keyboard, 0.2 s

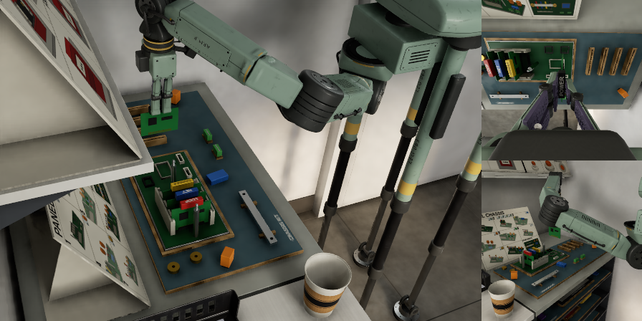R -128 716 1033, -1 100 1, -41 -1 91, 11. Base. Camera 932, 5 64 76, 100 -8 0

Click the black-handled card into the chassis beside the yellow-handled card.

> d20 r17 s43 x11
